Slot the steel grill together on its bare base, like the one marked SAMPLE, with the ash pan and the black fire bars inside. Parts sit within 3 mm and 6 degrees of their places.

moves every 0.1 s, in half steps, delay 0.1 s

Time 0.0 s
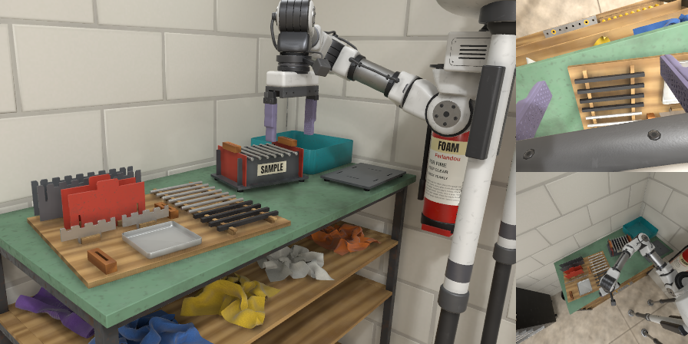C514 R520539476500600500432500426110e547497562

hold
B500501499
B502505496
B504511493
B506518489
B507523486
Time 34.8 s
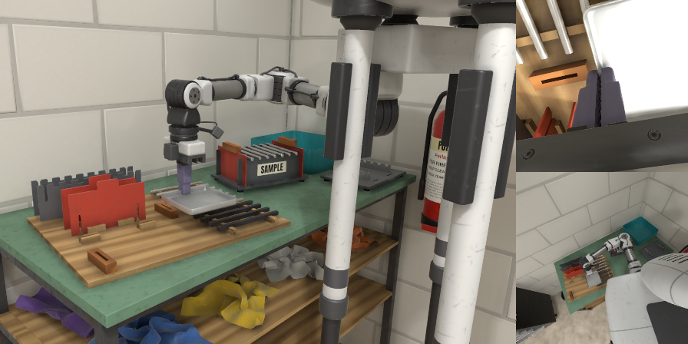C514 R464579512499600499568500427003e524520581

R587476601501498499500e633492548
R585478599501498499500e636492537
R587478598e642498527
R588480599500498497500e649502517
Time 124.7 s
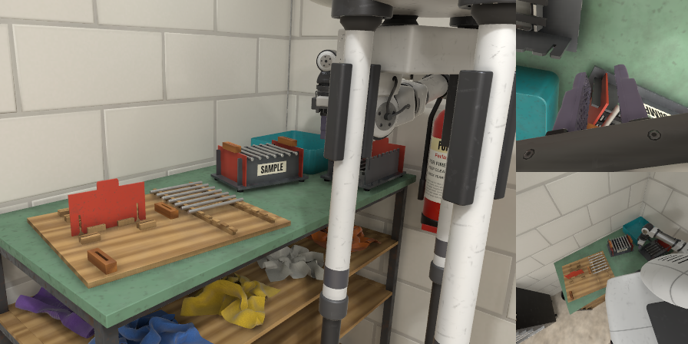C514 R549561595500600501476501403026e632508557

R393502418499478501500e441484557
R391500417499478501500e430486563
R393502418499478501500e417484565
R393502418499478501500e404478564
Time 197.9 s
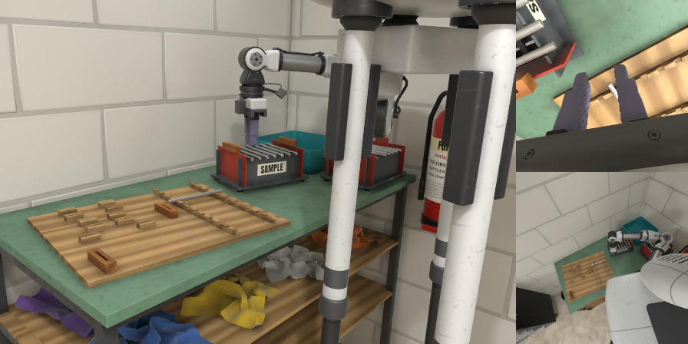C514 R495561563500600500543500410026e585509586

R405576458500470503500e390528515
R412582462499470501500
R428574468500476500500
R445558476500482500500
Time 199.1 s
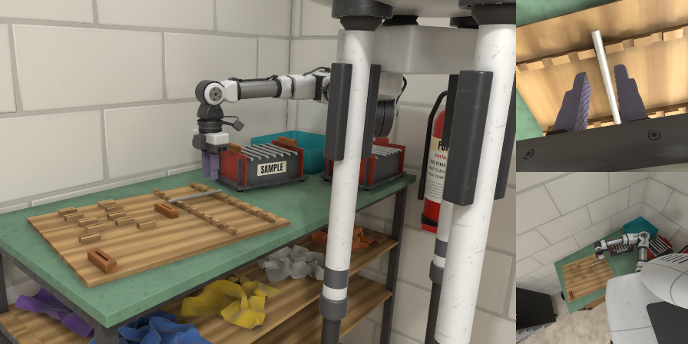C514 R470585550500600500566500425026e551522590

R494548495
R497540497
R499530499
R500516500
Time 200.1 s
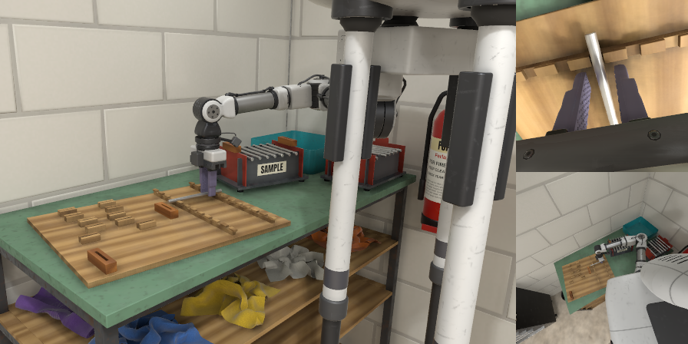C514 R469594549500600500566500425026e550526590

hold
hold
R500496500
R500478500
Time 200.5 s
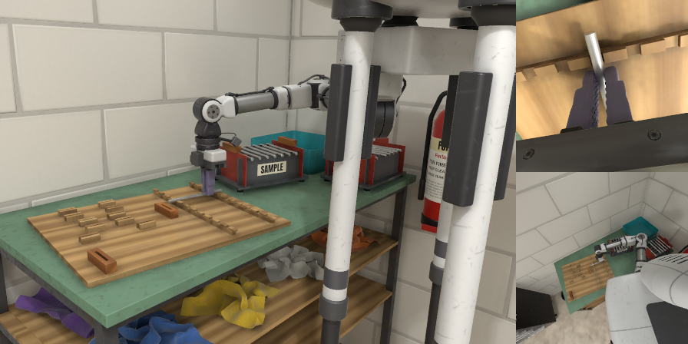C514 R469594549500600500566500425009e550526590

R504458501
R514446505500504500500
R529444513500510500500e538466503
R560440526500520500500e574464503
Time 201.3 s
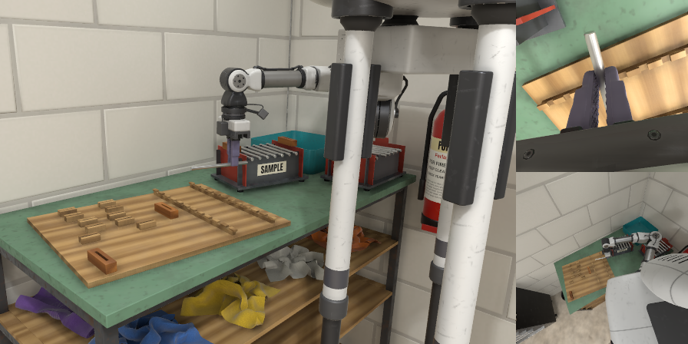C514 R491571560499600500545501411009e577513589

R610436549499536499500e628472461
R615450550499538499500e629482451
R621466553500540500500e631494439
R622482554500540500500e625504431
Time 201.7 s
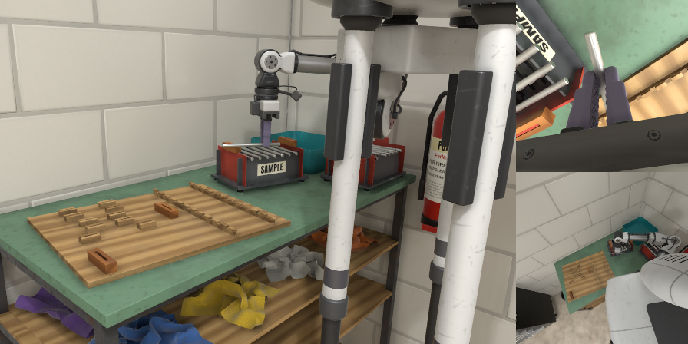C514 R511561569499600500523500403009e597510582

R625494554501540499500
R625498554500542497500
R626500555499542499500e596518415
R625500557500542500500e586512411
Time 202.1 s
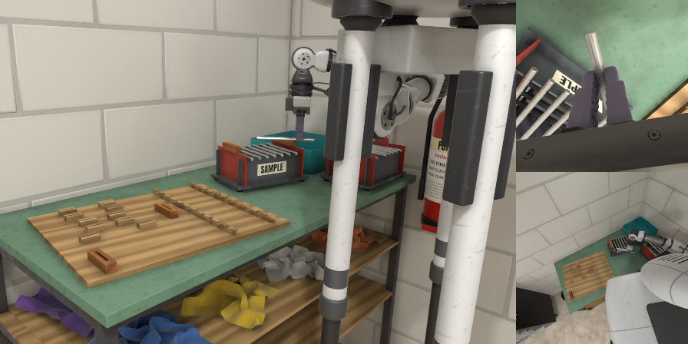C514 R539559582499600500491500400009e627513563

R625500557500542500500e572512414
R623500556500540500500e563516419
R623502556500540500500e551516425
R625504557501542499500e542512432
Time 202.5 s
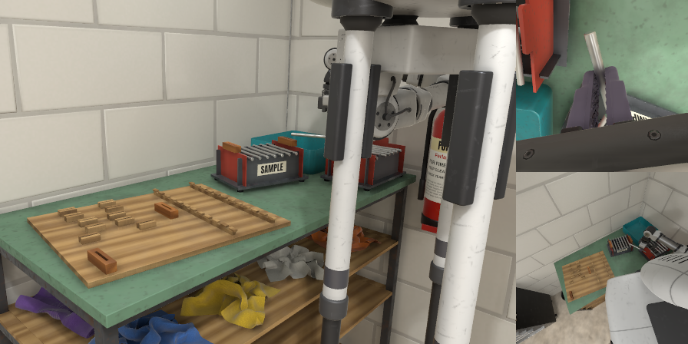C514 R561560592499600500466499406009e638516550

R623508556501542499500e532506440
R616524552501538499500
R602540546500534500500
R567550530500522500500
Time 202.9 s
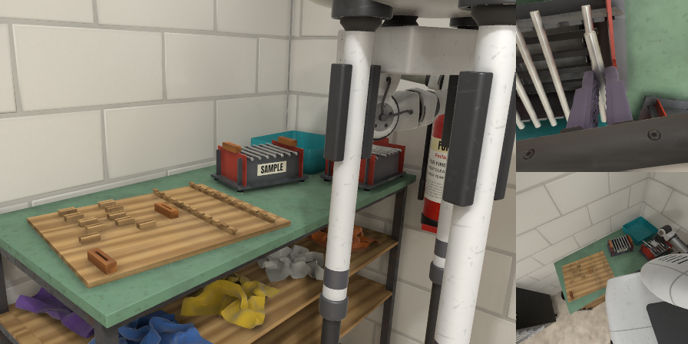C514 R588564604499600500439499421009e646520536

R534550516501510499500
R509532505e503510497
hold
R497500500500500500500
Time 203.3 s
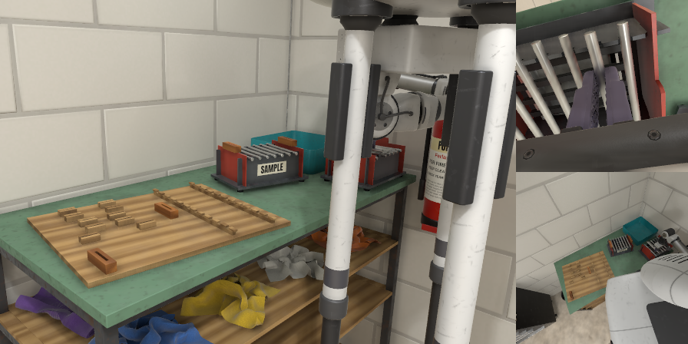C514 R592571606500600500435500424009e647523535

hold
hold
R500506500
R500512500
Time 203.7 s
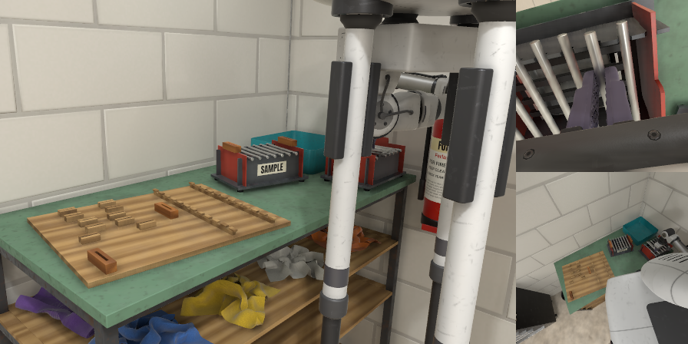C514 R592571606500600500435500424009e647523535

R500516500
R500516500
R500516500
R500514500
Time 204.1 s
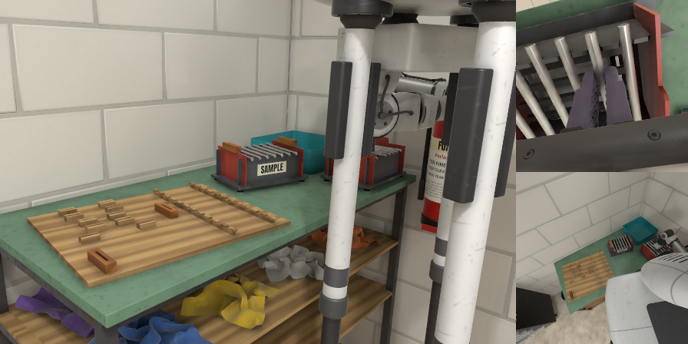C514 R592575606500600500435500424009e647525535

R500508500
hold
hold
R500502500500500500510
R500502500500500500507
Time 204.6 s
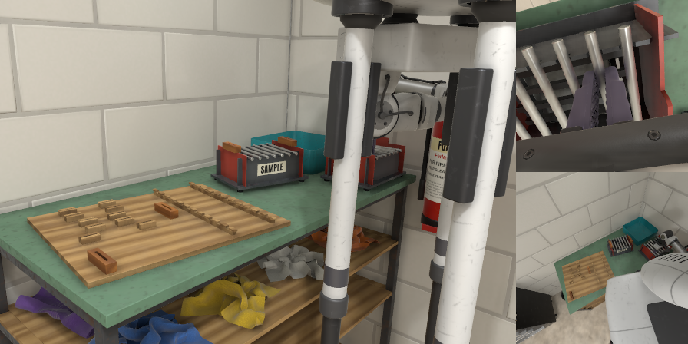C514 R592576606500600500435500424009e647526535

hold
hold
R500486500
R500464500
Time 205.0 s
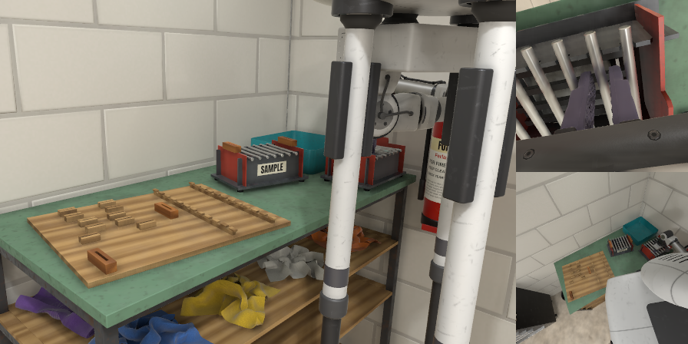C514 R592576606500600500435500424016e647526535

R491444497500500500522e497466503
R474434492
R443440482
R410458470500502500500e481468535
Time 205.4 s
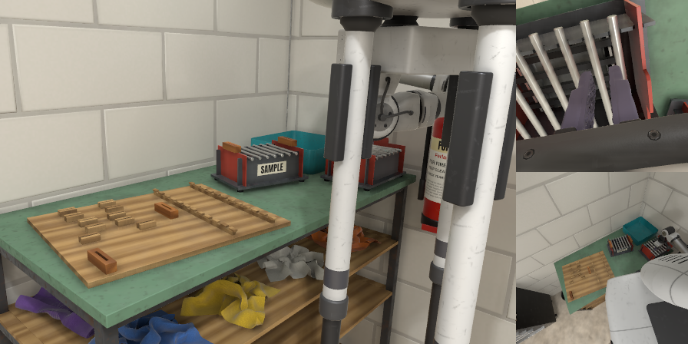C514 R587563605500600500435500424016e646519537

R387480460e475476547
R378496454e469484556
R378506451e465488561
R378512449499502501500e458486565
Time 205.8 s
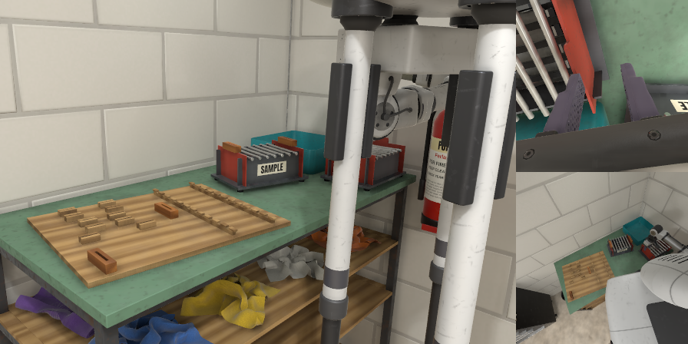C514 R566561597500600501434501425038e642515545

R381512446e450484568
R384514443e441484571
R385514439e434484573
R385514436e420484576
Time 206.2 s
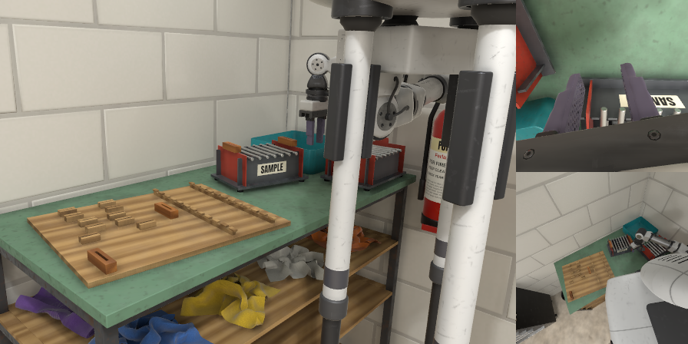C514 R540564583500600500434500425038e628511562

R388514433499502501500e412484574
R390514433e405482570
R392514428
R394514426501502501500
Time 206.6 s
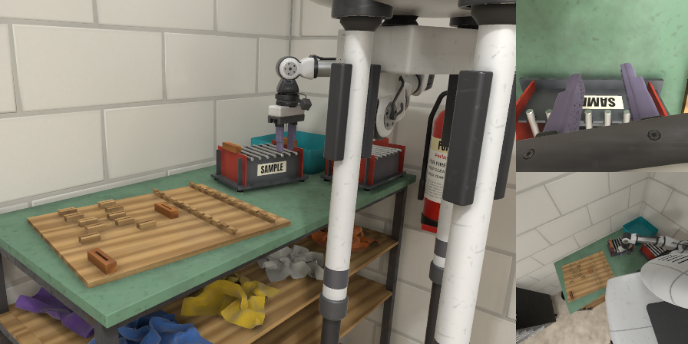C514 R520566571500600500433500426038e613508573

R396514421e376484553
R398514418500502500500e368480544
R401514415e364484534
R404514412499502501500e361490523
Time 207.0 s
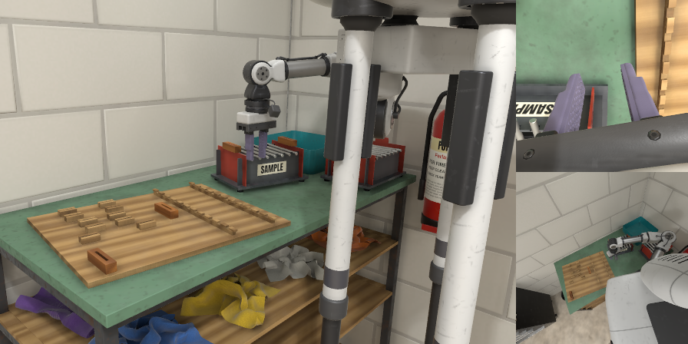C514 R497570552500600500432500427038e580503586

R408514411e360494511
R411514408e360492500
R412514404499502501500
R415514401
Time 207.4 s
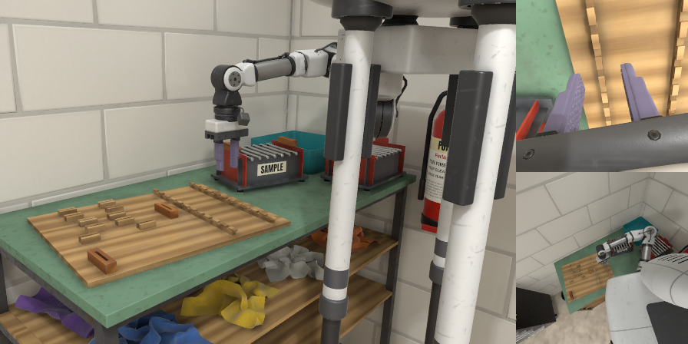C514 R481572535500600500431500427038e558502587

R418514398
R422514396e368502456
R424512393500502500500e372502446
R429512392e381502437
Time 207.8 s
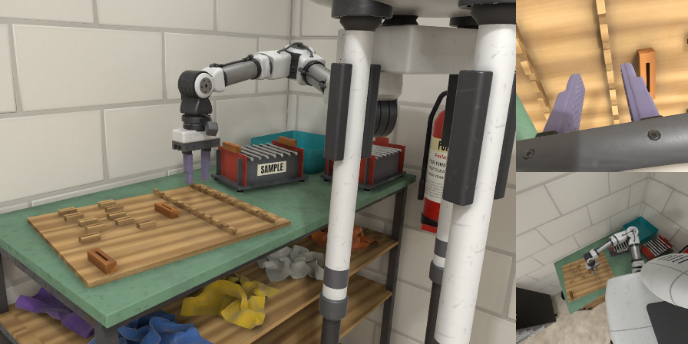C514 R463576511501600500430500428038e523503577

R430514390
R434514389500502503500
R437514386e401514418
R440512386e410514412
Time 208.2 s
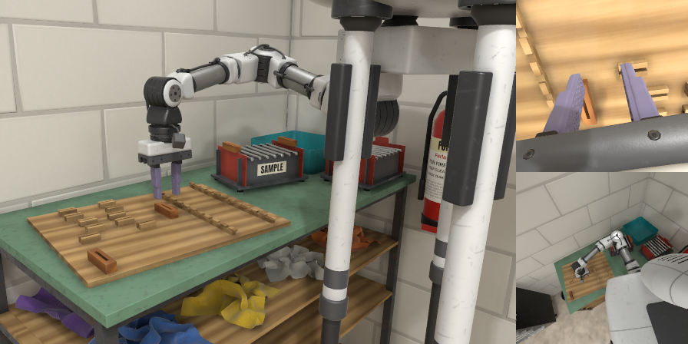C514 R449579488500600500429500429038e501506562

R443512383e416514405
R445514383e423518398
R448514380499502501500e432520395
R451512380e440522392
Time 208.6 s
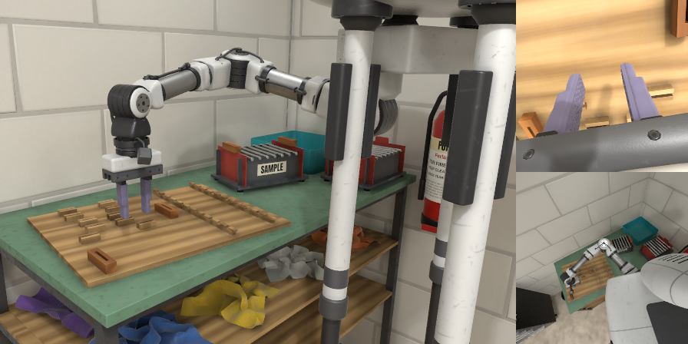C514 R440581467500600500429500429038e488508546

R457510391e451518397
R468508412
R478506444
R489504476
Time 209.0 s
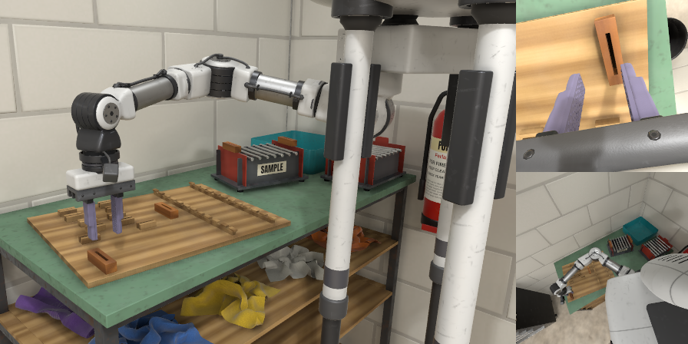C514 R432583446500600500429500430038e478512526

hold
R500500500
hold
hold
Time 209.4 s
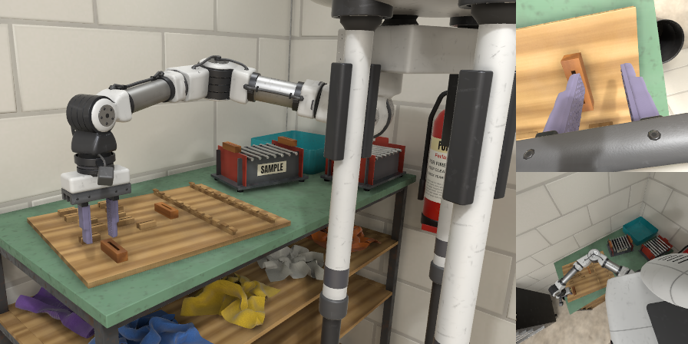C514 R431584445500600500429500430038e477513523

hold
R504500523500502500500
R508500544500504500500
R510498556500506500500
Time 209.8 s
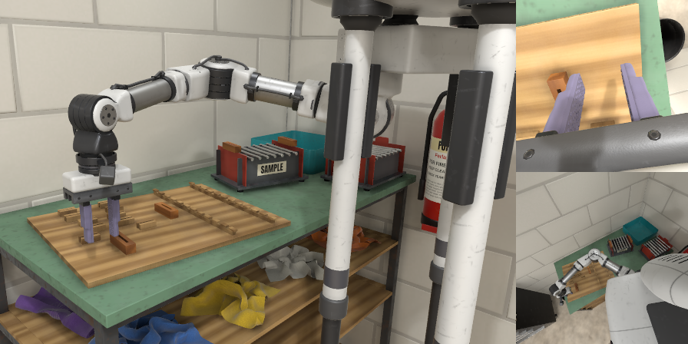C514 R432584447500600500428500430038e478513524

R510498551
R505500532501504499500e511492524
hold
R500500500500500500500
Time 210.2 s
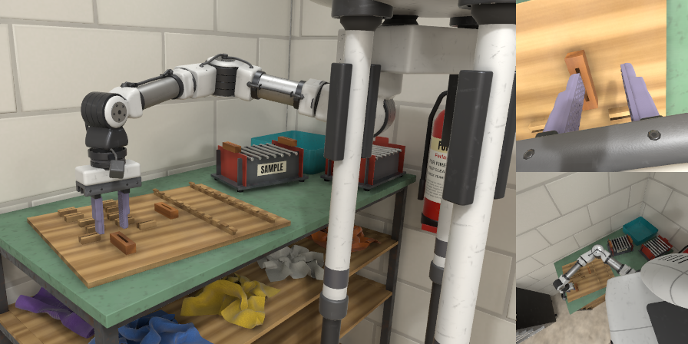C514 R433583456500600500426500433038e481512532

hold
hold
R503500520500502500500
R507500539500504500500
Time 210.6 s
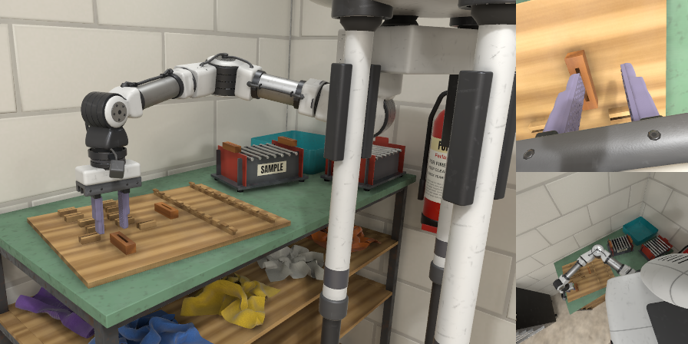C514 R433583456500600500426500433038e481511532

R507500551500506500500
R509500546
R505500530
hold
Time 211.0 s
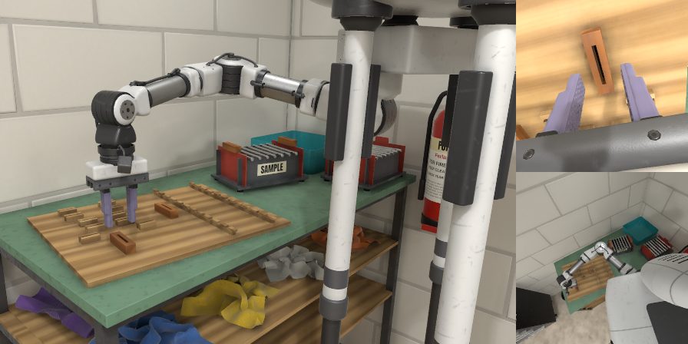C514 R435583465500600500424500435038e484511540

hold
hold
hold
R500520500e499502499
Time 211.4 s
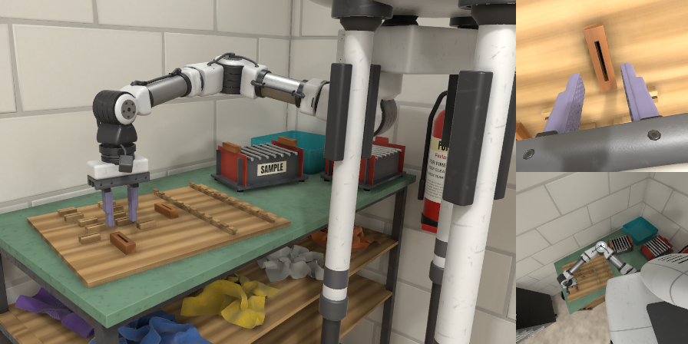C514 R435583466500600500424500435038e485511541

R500538500500498500500
R500550500
R499548499
R500540500
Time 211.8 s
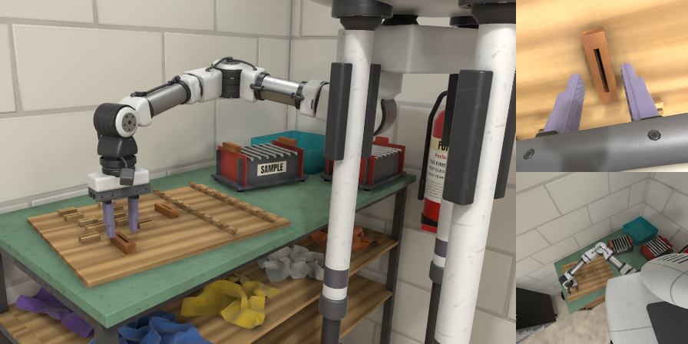C514 R435591466500600500425500434038e484513541

R500530500
R500516500
hold
hold
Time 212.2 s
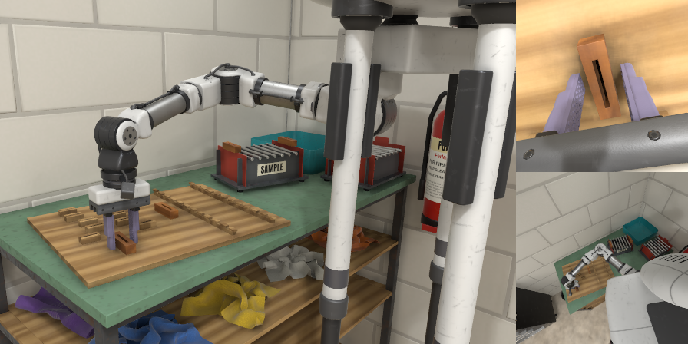C514 R435596466500600500425500434038e483517540

hold
R500500500500500500462
hold
hold
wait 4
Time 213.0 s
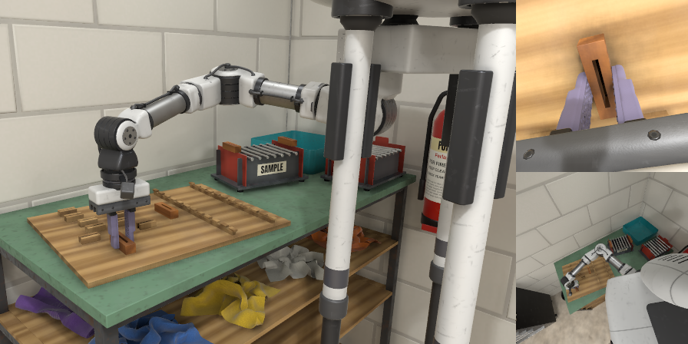C514 R435596466500600500425500434021e483517540

hold
R500490503
R502470504e504476501
R509456514
R522456532
R539464561
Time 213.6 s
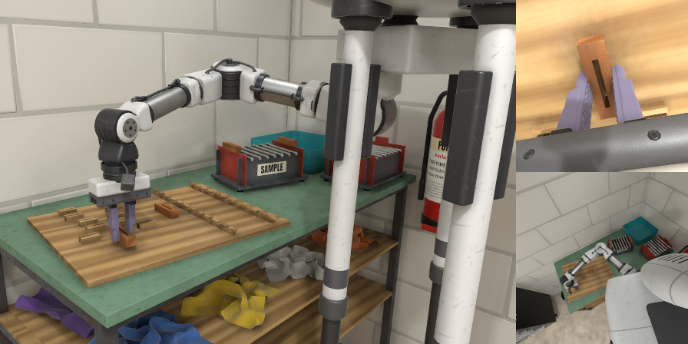C514 R435591467500600500425500434021e484514541

R555474590500498497500e562470583
R567476607
R574474611501498499500
R576470609500498500500e602474590
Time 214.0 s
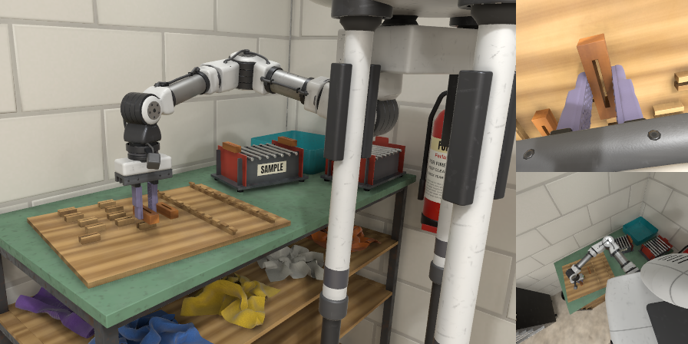C514 R445585483500600500425500433021e496508557

R577470608500496500500e610472581
R578470606e617476574
R580470605501498499500e622480565
R580470605501498499500e631482557
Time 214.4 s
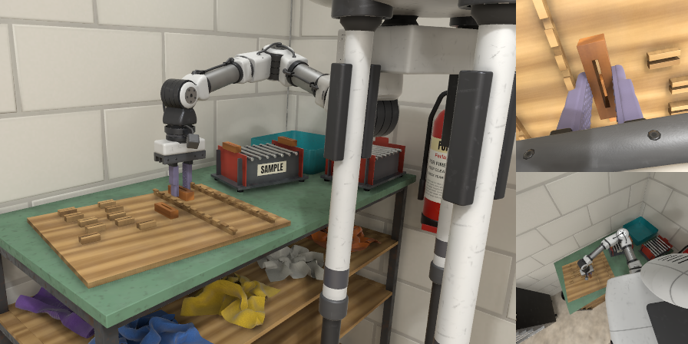C514 R461579505499600499427499432021e518503574

R581470604e637486547
R584470603500498497500e644490536
R585470602e647494525
R585470599501498499500e646498514
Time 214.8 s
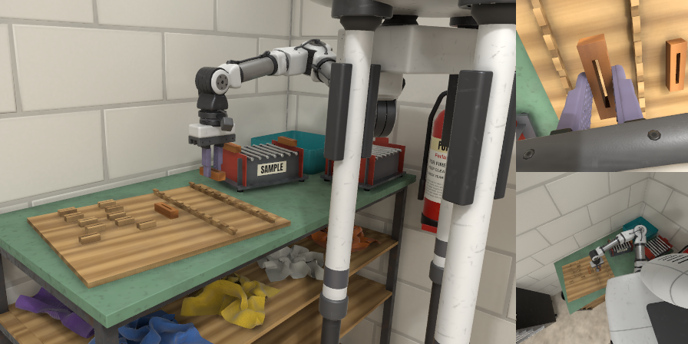C514 R477572527499600500428499431021e546500585

R585470599500496500500e647504501
R587470598e647508490
R589470598e641510479
R589468595501498499500e629514470
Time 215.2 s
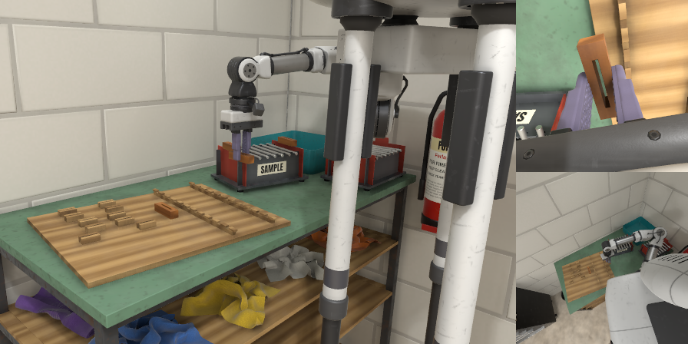C514 R496565550499600499429499429021e584501585

R591468593e623516462
R594474593501498499500e616520455
R595484595501498499500e606522451
R596494593501496499500e593526450
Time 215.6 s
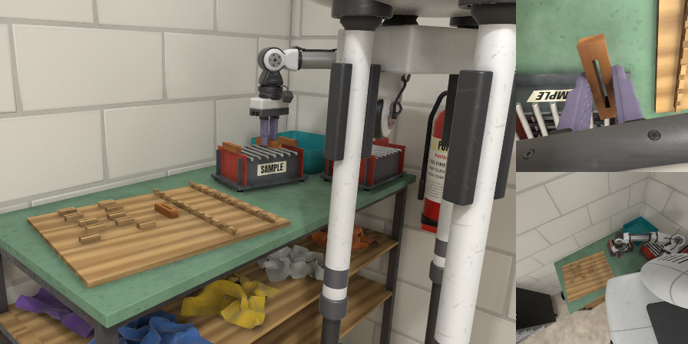C514 R512560567499600500430499429021e603504579

R598498592e585524448
R600500589500498500500e578528447
R602500587500498500500e568528448
R602500587e555522453
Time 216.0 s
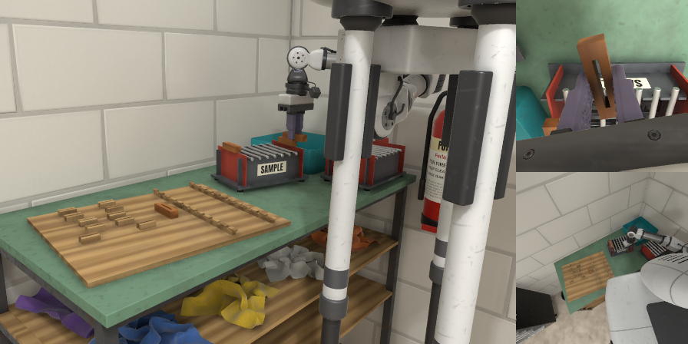C514 R535559588499600500432499427021e625512565

R603502586501498499500e547518456
R605502584e536512462
R606502583501498499500e533516465
R606502583501498499500e523510472
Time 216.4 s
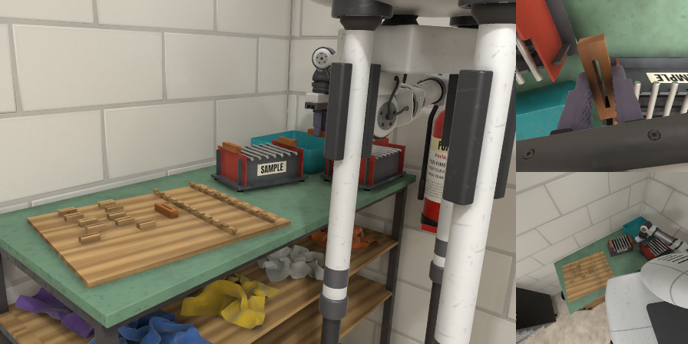C514 R553559603499600500432499426021e632514559

R607504582501496499500e518508478
R609502580e514506483
R610502579e508508491
R611504577501498499500e504506496
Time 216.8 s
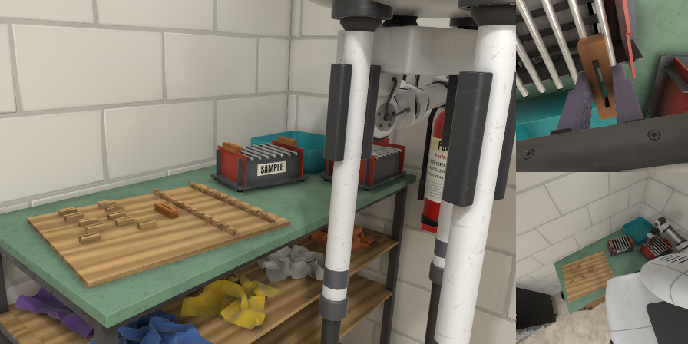C514 R575560620499600500434500425021e636517554

R611504574e497506506
R610502573501498499500e492500512
R608496572e486496517
R591502558e486498517
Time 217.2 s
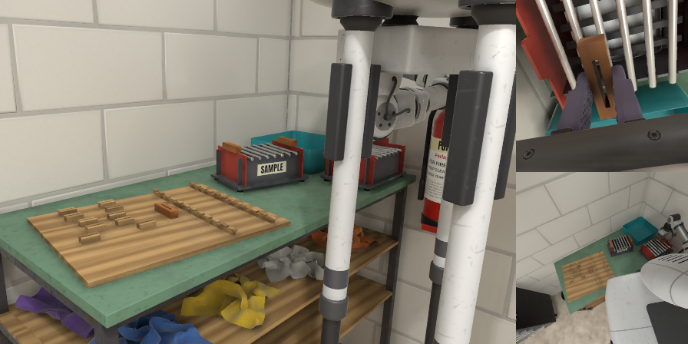C514 R601560637500600500435500424021e635517555

R556518536e492508512
R525524520e495508509
R506516508
R500504503
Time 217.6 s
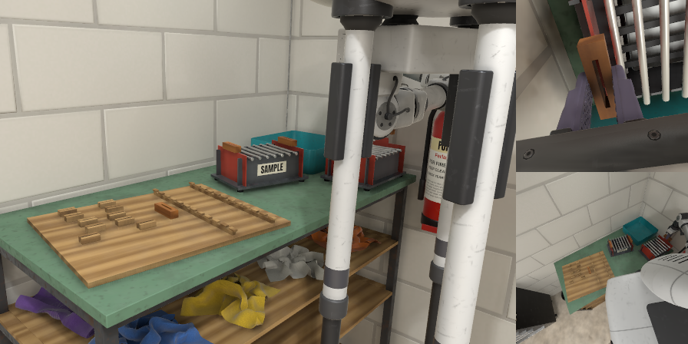C514 R612563644500600500435500424021e634519557

hold
hold
R497502500
R497506500
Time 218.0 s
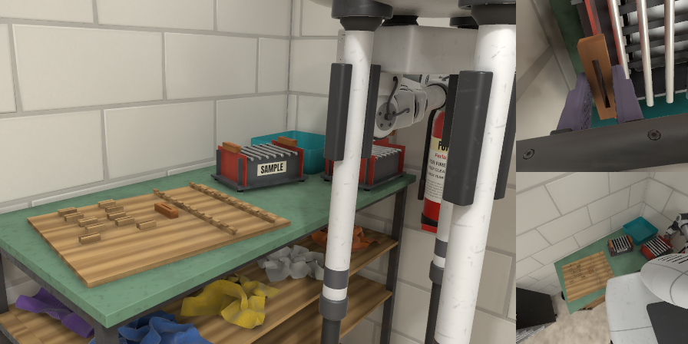C514 R612564644500600500435500424021e634519557

R497510500
R499512499
R500510500
R501508501
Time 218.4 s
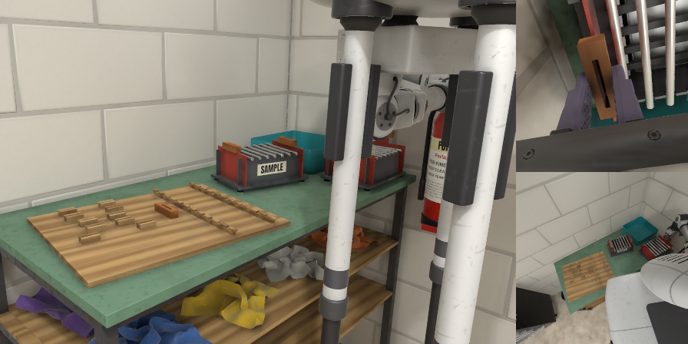C514 R611566644500600500435500424021e634520557

hold
R501504501
hold
R501504501
